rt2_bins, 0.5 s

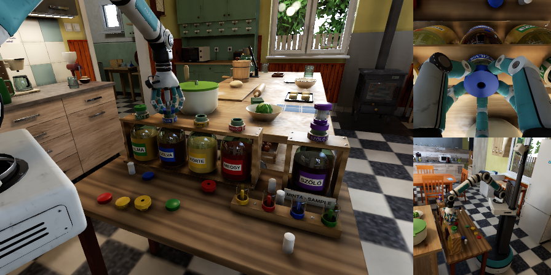R 618 316 248, 0 0 -100, 56 83 0, 41, tips 0 -28 144, 26 -8 145, 16 23 145, -17 24 145, -29 -9 145. Base. Camera 117 -390 491, 65 65 -40, 69 -72 -3

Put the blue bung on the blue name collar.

0 127 128 131 128 128 128 186 128 97 150 167 115 165 152 162 165 103 162 164 89 116 163 128 128 128
